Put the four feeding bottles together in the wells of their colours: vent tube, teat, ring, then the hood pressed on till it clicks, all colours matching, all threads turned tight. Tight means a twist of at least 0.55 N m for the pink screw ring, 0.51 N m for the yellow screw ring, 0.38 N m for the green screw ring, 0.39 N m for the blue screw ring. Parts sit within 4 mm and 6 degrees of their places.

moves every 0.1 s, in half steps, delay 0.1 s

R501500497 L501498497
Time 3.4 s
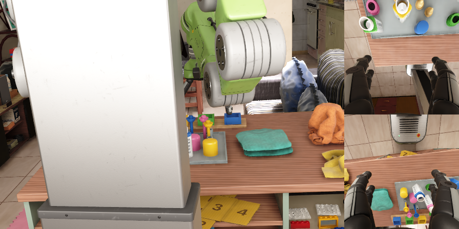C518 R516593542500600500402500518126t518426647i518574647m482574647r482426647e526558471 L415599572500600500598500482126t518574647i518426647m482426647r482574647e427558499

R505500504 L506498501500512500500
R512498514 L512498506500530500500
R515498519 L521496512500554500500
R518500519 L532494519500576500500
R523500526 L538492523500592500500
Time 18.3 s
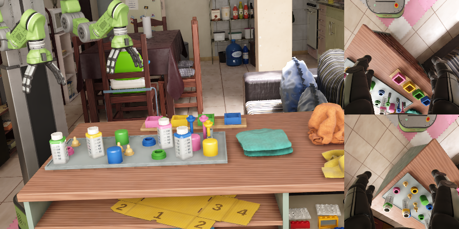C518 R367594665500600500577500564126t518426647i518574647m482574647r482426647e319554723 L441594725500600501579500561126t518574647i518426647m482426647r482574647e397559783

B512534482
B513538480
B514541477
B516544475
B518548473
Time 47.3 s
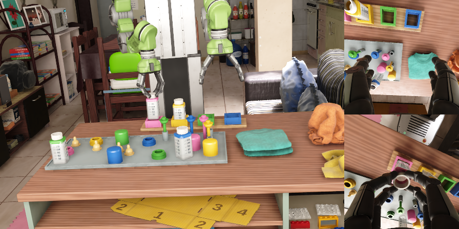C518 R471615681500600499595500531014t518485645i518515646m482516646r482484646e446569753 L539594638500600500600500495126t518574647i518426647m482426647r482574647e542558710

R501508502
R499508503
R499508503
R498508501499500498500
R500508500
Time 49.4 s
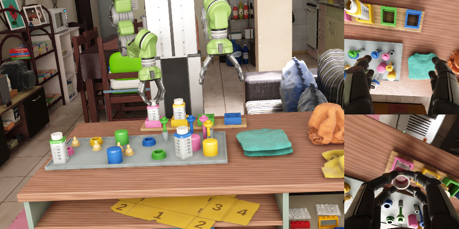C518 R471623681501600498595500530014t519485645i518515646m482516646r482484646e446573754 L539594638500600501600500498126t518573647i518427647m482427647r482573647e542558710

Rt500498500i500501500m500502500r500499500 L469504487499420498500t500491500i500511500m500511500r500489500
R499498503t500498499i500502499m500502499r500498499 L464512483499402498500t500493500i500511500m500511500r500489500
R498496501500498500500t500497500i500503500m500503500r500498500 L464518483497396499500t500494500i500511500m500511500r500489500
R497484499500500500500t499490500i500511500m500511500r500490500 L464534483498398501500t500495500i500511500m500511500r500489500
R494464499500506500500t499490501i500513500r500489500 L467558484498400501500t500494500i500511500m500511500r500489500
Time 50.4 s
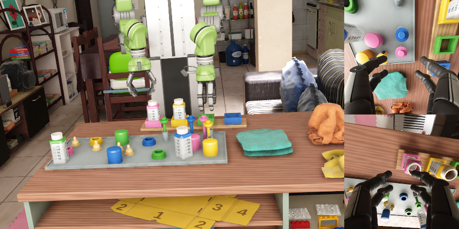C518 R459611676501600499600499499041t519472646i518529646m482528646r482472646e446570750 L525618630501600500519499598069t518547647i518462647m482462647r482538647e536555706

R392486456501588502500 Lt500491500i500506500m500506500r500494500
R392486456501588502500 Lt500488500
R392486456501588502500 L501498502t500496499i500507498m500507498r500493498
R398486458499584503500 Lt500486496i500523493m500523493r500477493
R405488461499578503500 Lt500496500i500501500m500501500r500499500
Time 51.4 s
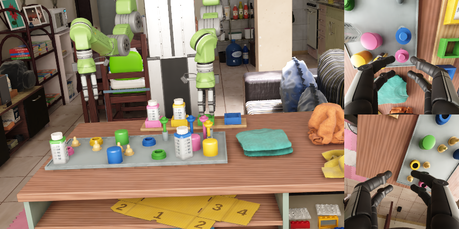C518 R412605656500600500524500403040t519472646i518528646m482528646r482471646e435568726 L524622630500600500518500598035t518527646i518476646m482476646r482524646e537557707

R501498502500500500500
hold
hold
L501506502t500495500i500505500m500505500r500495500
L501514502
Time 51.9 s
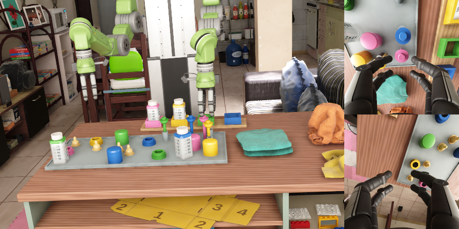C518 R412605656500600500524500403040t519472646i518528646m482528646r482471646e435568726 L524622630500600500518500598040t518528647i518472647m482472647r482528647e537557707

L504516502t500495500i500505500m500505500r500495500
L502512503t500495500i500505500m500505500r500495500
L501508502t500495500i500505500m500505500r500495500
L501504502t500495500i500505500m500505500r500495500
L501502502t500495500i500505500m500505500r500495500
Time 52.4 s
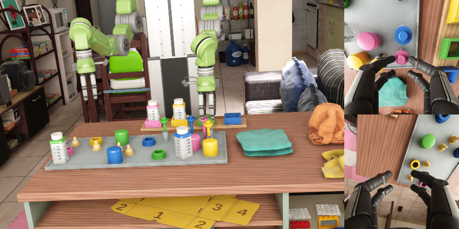C518 R412605656500600500524500403040t519472646i518528646m482528646r482471646e435568726 L525626630500600500518500598025t518520647i518479647m482479647r482521647e537558707

Lt500495500i500505500m500505500r500495500
Lt500495500i500502500m500505500r500495500
L501500504t500500499i500501500m500506500r500494500
Li500501499m500506500r500494500
Lm500506500r500494500
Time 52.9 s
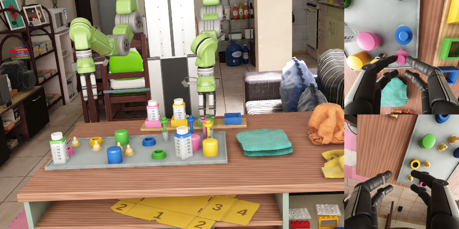C518 R412605656500600500524500403040t519472646i518528646m482528646r482471646e435568726 L525626630500600500518500598019t518516647i518481648m482486647r482514647e537558707

Lm500506500r500494500
Lm500506500r500494500
Lt500498499i500505498m500504498r500496498
Lt500494498i500510496m500507495r500493495
Lt500491497i500515495m500512493r500488493
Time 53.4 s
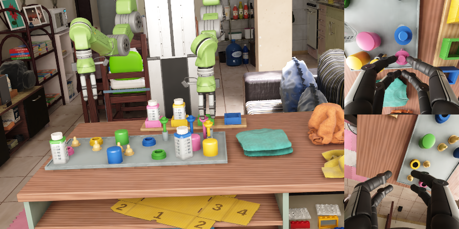C518 R412605656500600500524500403040t519472646i518528646m482528646r482471646e435568726 L525626630500600500518500598020t518517646i518482647m482493647r482507647e537559707

hold
hold
hold
L501496502
L501490502
L501470502
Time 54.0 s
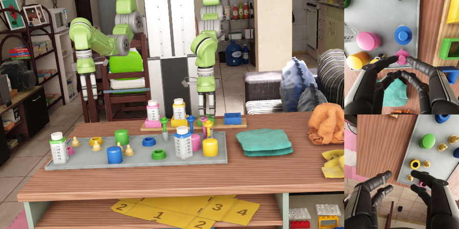C518 R412605656500600500524500403040t519472646i518528646m482528646r482471646e435568726 L525626630500600500518500598019t518518646i518483647m482494645r482506645e537558707

L498446504
L491414511500502500500
L480392521500508500500
L463392538502514499500
L444408556502520499500
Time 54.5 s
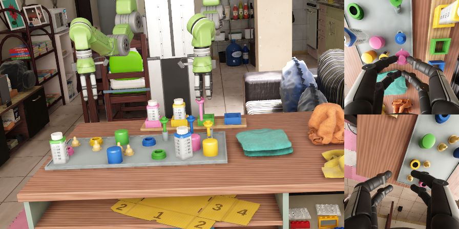C518 R412605656500600500524500403040t519472646i518528646m482528646r482471646e435568726 L521605633500600499522501598019t518518646i518483647m482494645r482506645e536552709

L424438572503526501500
L412466583503530501500e477494548
L407488586503532501500e477514548
L405502588503532501500
L406506589503532501500
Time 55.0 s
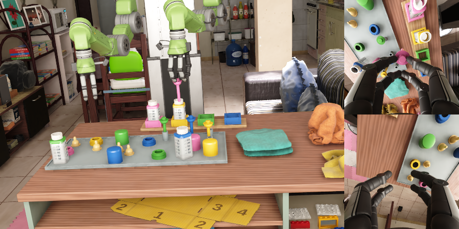C518 R412605657500600500524500403040t519472646i518528646m482528646r482471646e435568725 L500594654500600499546501589019t518518646i518483647m482494645r482506645e531548721

L408506588501532502500
L413508585501532502500
L420508577501528502500
L442508557503520501500
L467508533503512501500
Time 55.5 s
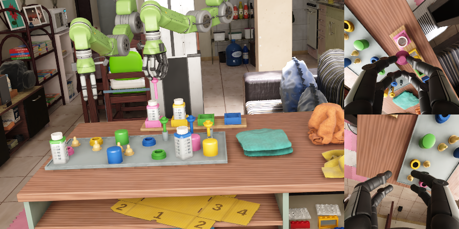C518 R412605657500600500524500403040t519472646i518528646m482528646r482471646e435568725 L477596675501600499568500573019t518518646i518483647m482494645r482506645e526550732

L486506515501506502500
hold
R504498502 L502500503
hold
hold
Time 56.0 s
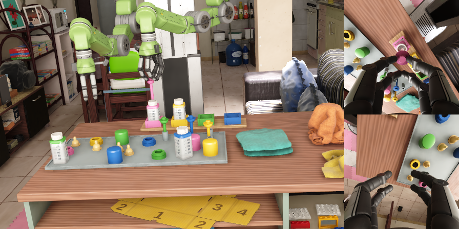C518 R412605656500600500524500403040t519472646i518528646m482528646r482471646e435568725 L474597678500600500571500570019t518518646i518483647m482494645r482506645e525550733

hold
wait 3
L503498505
hold
hold
hold
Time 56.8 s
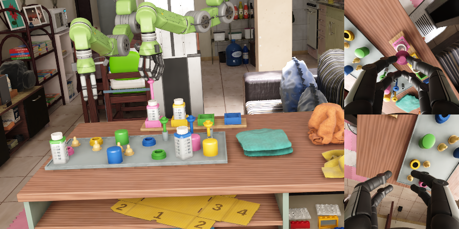C518 R412605656500600500524500403040t519472646i518528646m482528646r482471646e435568725 L474597678500600500571500570019t518518646i518483647m482494645r482506645e526550733

L502518499
L502540499
L500560500
L501572502
L502568503
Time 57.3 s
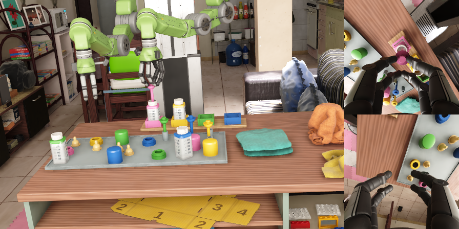C518 R412605656500600500524500403040t519472646i518528646m482528646r482471646e435568725 L474605678500600500571500570019t518518646i518483647m482494645r482506645e526554733

L502554503
L501536502
L501520502
L501508502
hold
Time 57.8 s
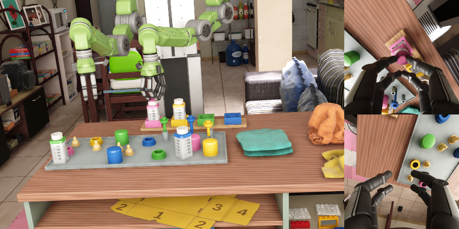C518 R412605656500600500524500403040t519472646i518528646m482528646r482471646e435568725 L474618678500600500571500570019t518518646i518483647m482494645r482506645e526560734

hold
hold
Rt500504500i500496500m500496500r500504500 Lt500492497i500512495m500507496r500493496
Lt500499499i500503498m500496500r500504500
Rt500501500i500500501m500499500r500501500 L502498503500498500500t500508500i500493499m500482501r500518501
R503498498t500504499i500495499m500494499r500505499 Lt500510500i500489500m500478501r500522501
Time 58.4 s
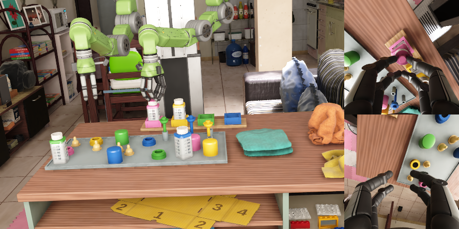C518 R412605656500600500524500403035t519475646i518525646m482526646r482474646e435568725 L474618678500600500571500570019t518518646i518483647m482494645r482506645e526560734

R512498482t500501500i500499500m500499500r500501500 L501496502t500510500i500488500m500482501r500518501
R526502460500498500500t500504499i500494499m500494499r500505499e502492467 L504490499t500505500i500493500
R541518433500494500500t500499501i500501501m500501501r500499501e508486451 L510478490500506500500i500497500
R555534411498494501500r500499501e511490434 L522470475500514500500e498492494
R562542399498494501500 L542478444501532502500
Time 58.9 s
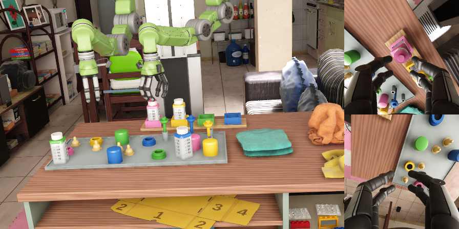C518 R417607648500600501526501403028t519478646i518522646m482522646r482477646e435566719 L474616677500600500572500570041t518529646i518472646m482473646r482527646e526559734

R563544398498494501500 L561492416501546502500
R560550400497494499500 L571502405500552500500
R557562410497494499500 L573506406499556498500
R544576433 L573504406497556499500
R530584455494498499500 L573504406497556499500
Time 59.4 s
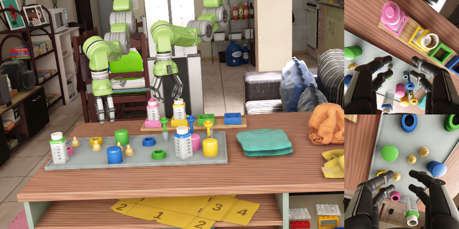C518 R432621621499600502531502405032t519476647i518524647m482524647r482476647e440562696 L489614655500600501594500535041t518529646i518472646m482472646r482528646e527560722

R515568480 L572504407497556499500
R507542495 L570506408497556499500
R501520502 L572506407499556498500
L572510407499554498500
L565514411497550499500
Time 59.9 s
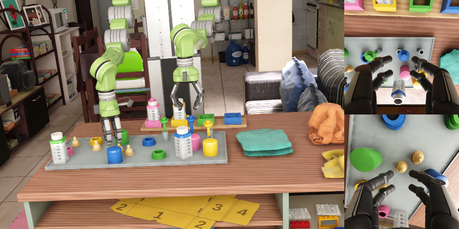C518 R436637614500600501532501405032t519476647i518524647m482524647r482476647e441559690 L508616629500600501599500483041t518529646i518472646m482472646r482528646e530558703

L555520425497544499500
L537522452497530499500
L518520478496516501500
L505512494
L501502502
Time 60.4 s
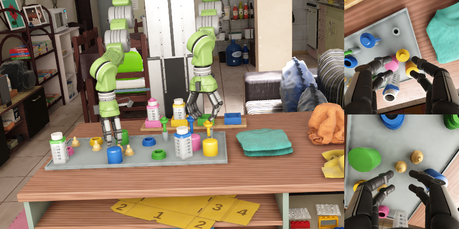C518 R436637614500600500532500405032t519476647i518524647m482524647r482476647e441559690 L521621612500600501588501452041t518529646i518472646m482472646r482528646e533552688

hold
hold
hold
hold
R501498504
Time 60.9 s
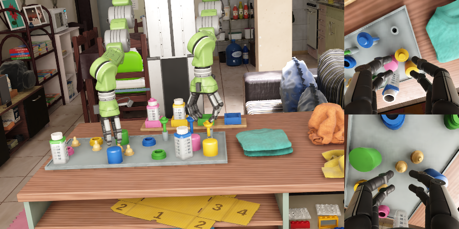C518 R436637614500600500532500405032t519476647i518524647m482524647r482476647e441559690 L521622611500600500587500451041t518529646i518472646m482472646r482528646e533553688

hold
hold
hold
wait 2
R502496503
L501498504
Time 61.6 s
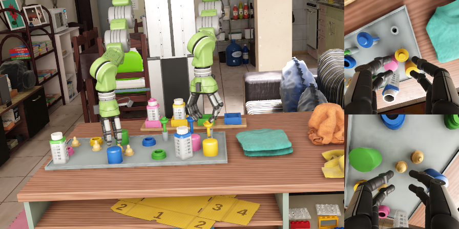C518 R436637614500600500532500405032t519476647i518524647m482524647r482476647e441559690 L521622611500600500587500451041t518529646i518472646m482472646r482528646e533553688

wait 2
R501498504 L499498503
R501500504t500503500i500497500m500496500r500503500
R502508506t500506500i500495500m500494500r500505500
R502516506i500495500
R503518505t500506500i500495500m500494500r500505500
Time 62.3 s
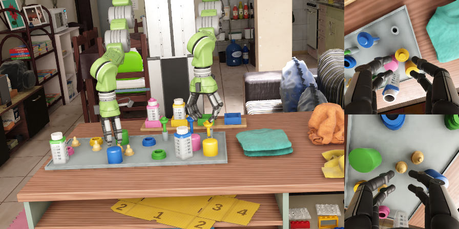C518 R436637614500600500532500405027t519479647i518522647m482521647r482478647e441559690 L521622611500600500587500451041t518529646i518472646m482472646r482528646e533553688

R502514503t500506500i500495500m500494500r500505500
R501510504t500506500i500495500m500494500r500505500e499482488
R501506504t500506500i500495500m500494500r500505500e499484491 L501498504
Rt500506500i500495500m500494500r500505500e500490493
Rt500506500i500495500m500494500r500505500
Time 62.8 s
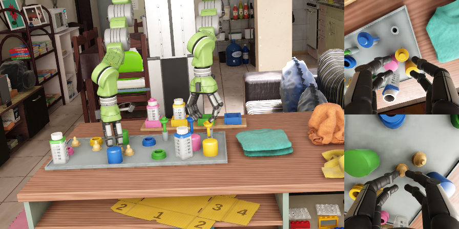C518 R437642614500600500532500405011t519488647i518515647m482513647r482485647e441557689 L521622611500600500587500451041t518529646i518472646m482472646r482528646e533552688

Rt500500499i500499500m500494500r500505500
Rm500495499r500505500
Rr500505500
Rt500501500r500505500
Rt500503499i500494498m500495498r500504498
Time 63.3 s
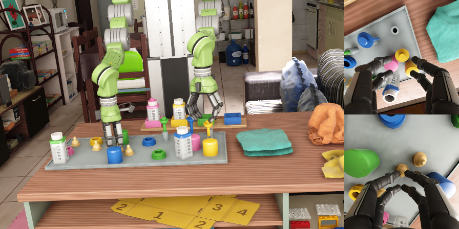C518 R437642614500600500532500405009t519489647i518514647m482506647r482491647e441557689 L521622612500600500587500451041t518529646i518472646m482472646r482528646e533553688

Rt500507498i500489496m500490496r500508496
Rt500505498i500492497m500492497r500506497
R501492504t500506498m500492497r500506497
R501472504i500493497
R500444507i500492497
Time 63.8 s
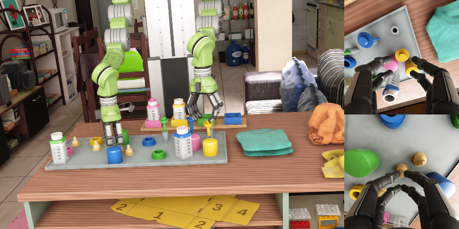C518 R437641615500600500532500405007t519490647i518512647m482505647r482492647e441558689 L521622612500600500587500451041t518529646i518472646m482472646r482528646e533553688

R504412517i500491497m500491496r500508497
R512390531t500507497i500489496m500490495r500510496
R522388553500498500500t500508496i500488495m500489494r500511495
R531402573503498501500t500509496i500487495m500487494r500513494
R542434595t500510495i500485494m500486493r500514493
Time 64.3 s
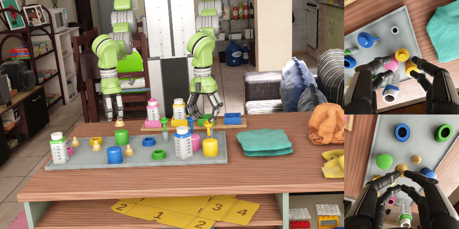C518 R440616623500600499533499405006t519490646i518512647m482504646r482492646e443563699 L521622612500600500587500451041t518529646i518472646m482472646r482528646e533552688

R547462611503498501500
R549484620
R550494621r500514493 L499498503500500500500
R551498620504498499500
R551500620
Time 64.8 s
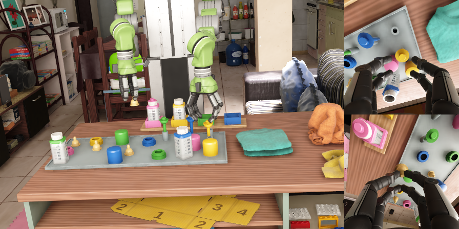C518 R453608652499600499533499406005t519491646i518512647m482504646r482493646e447570724 L521622612500600500587500451041t518529646i518472646m482472646r482528646e533552688

R548500615 L501498502
R543500604503498501500
R531500576
R519502548
R509502523
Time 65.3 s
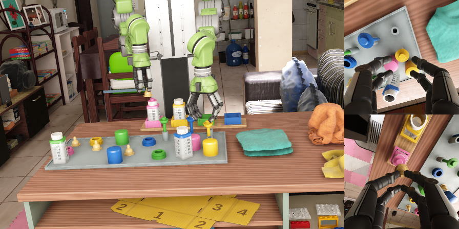C518 R464608678499600499535499406005t519491646i518512647m482504646r482493646e447573747 L521622612500600500587500451041t518529646i518472646m482472646r482528646e533552688

hold
hold
R501500502
hold
hold
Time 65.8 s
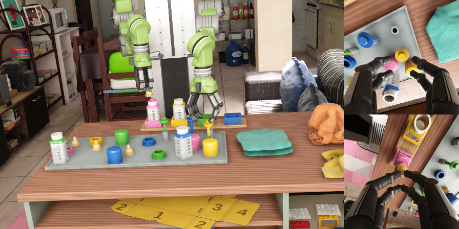C518 R464608679499600500535500406005t519491646i518512647m482504646r482493646e447572749 L521622612500600500587500451041t518529646i518472646m482472646r482528646e533552688

hold
hold
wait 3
R500500500
Re498466511
Re496464512
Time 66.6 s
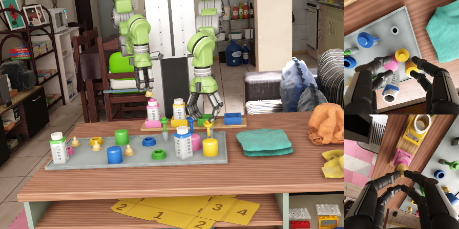C518 R464608679499600500535500406005t519491646i518512647m482504646r482493646e447573749 L521622612500600500587500451041t518529646i518472646m482472646r482528646e533552688

hold
hold
R509508506496500498500
R517516510491500497500e495520518
R513518508
R505516504
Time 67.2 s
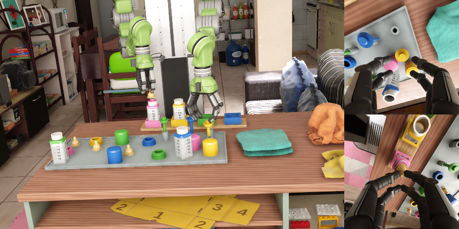C518 R467611680501600496535496406005t519491646i518512647m482504646r482493646e447575751 L521622612500600500587500451041t518529646i518472646m482472646r482528646e533552688

R501514502
R499514503e498502504
Re499498503
hold
R501500502
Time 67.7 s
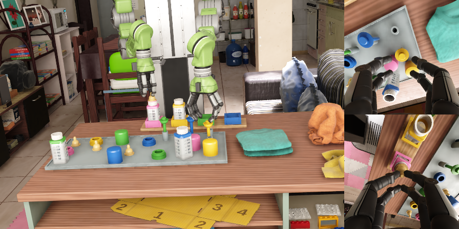C518 R467614680501600496535496406005t519491646i518512647m482504646r482493646e446576752 L521622611500600500587500451041t518529646i518472646m482472646r482528646e533552688

hold
Rt500507497i500488495m500489495r500511495 L499500503t500498500i500502500m500502500r500498500
Rt500502499i500496498m500496498r500504498 L501506504t500495500i500504500m500505500r500495500
R499498503500498500500t500499500i500501500m500501500r500499500 L502512503i500504500
Rt500499500m500501500r500499500 L502516503t500495500i500504500m500504500r500496500
Rt500498500i500502500m500502500r500498500 L501512504t500496500i500504500m500504500r500496500
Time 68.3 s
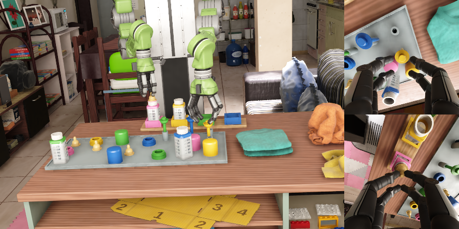C518 R467614680501600496536496407008t519489646i518513647m482505647r482491647e446576752 L521624612500600500587500451033t518524646i518475646m482476646r482524646e533552688

R501496502500498500500t500498500i500502500m500502500r500498500 L501508504t500496500i500504500m500504500r500496500
R497490499500496500500t500494500i500506500m500507500r500493500 L499504503t500496500i500504500m500504500r500496500
R483484490498486501500t500489500i500510500m500516500r500488500 Lt500496500i500504500m500504500r500496500
R465480478498470501500t500489500i500510500m500517500r500487500 Lt500496500i500504500m500504500r500496500
R438488456501446502500t500493500i500506500 L501498502t500496500i500504500m500504500r500496500
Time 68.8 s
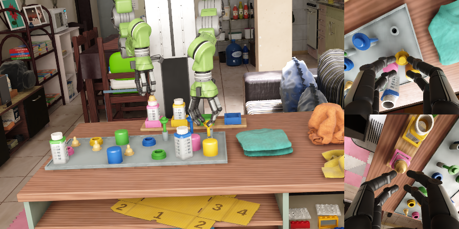C518 R464611678501600496543496410024t519480646i518521647m482515647r482483647e446575752 L521626612500600500587500451021t518518646i518481646m482482646r482518646e533553688

R417500433502426503500i500502500 Lt500496500i500504500m500504500r500496500
R410508419501416504500 Lt500501500i500499500m500504500r500496500
R410510412499414503500 Lt500501500m500504500r500496500
R416510407499414503500 L499500503m500504500r500496500
R423510403498414504500 Lm500504500r500496500
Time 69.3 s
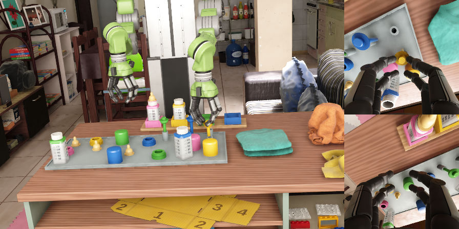C518 R442613658502600499592498460033t519476646i518524647m482524647r482476647e445569736 L521626612500600500587500451020t518517647i518481647m482487646r482513646e533553688

R430512398498412504500 Lm500504500r500496500
R436516396499414503500 Lm500505500r500495500
R447532398499418503500 Lm500505500r500495500
R456552404497426502500 Lm500505500r500495500
R470574426496444501500 Lt500496499i500505499m500504498r500496498
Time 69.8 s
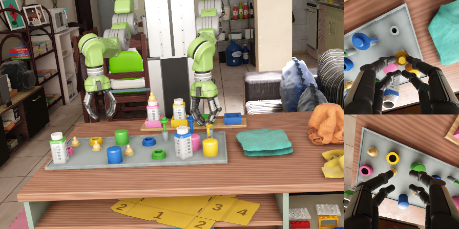C518 R424620631501600501593499537033t519476646i518524647m482524647r482476647e437560709 L521626612500600500587500451021t518517647i518480647m482493647r482507647e533553688

R481582452496464501500 Lt500492498i500511497m500509496r500491496
R492568478497482502500 L501496504t500489496i500515495m500513493r500487493
R501542494497494502500 L502490506
R503518501 L503470505
L502446503
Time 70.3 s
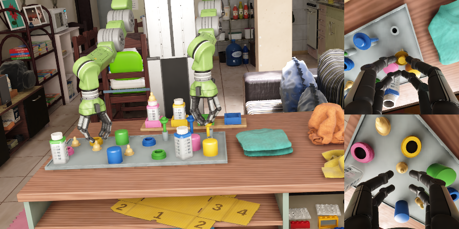C518 R420636622500600501582499558033t519476646i518524647m482524647r482476647e434558696 L521625612500600500587500451018t518516647i518481647m482494646r482506646e533553688

L496414512
R502498503 L491394526
R502498503 L481392547
L473404570
L462432592
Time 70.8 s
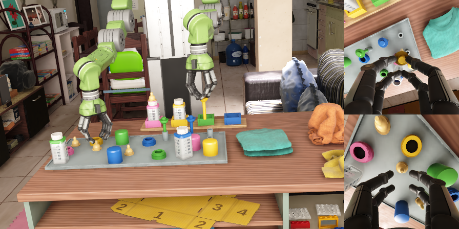C518 R420637621500600500582500557033t519476646i518524647m482524647r482476647e434558696 L518600619500600499587500451018t518516647i518481647m482494646r482506646e533549694

L456464608
L453490615
L453504618
L451510619
L453510618e504516583
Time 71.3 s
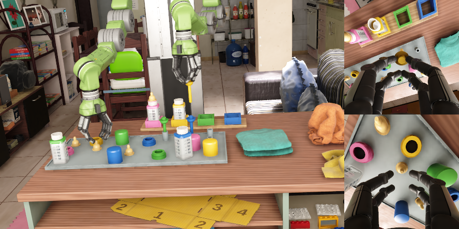C518 R420637622500600500582500557033t519476646i518524647m482524647r482476647e434558696 L506594648500600498587499451018t518516647i518481647m482494646r482506646e532551717

Re499492496 L455510611e506524571
L459510599e508524560
L470508572e507514541
L483506546e504504524
L493502522e501500509
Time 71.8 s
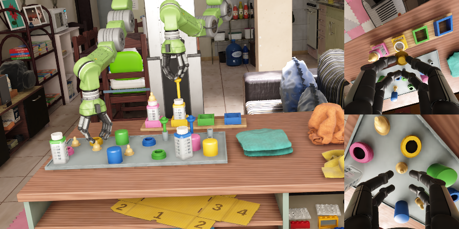C518 R420636622500600500582500557033t519476646i518524647m482524647r482476647e434558696 L496596672500600499587500451018t518516647i518481647m482494646r482506646e534557736

Le500500500
hold
hold
hold
L501500504
hold
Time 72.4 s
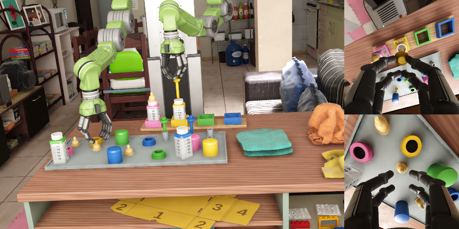C518 R420637621500600500582500557033t519476646i518524647m482524647r482476647e434558696 L496596674500600500587500451018t518516647i518481647m482494646r482506646e534557737

hold
hold
L502518503
L501542504
L501562504
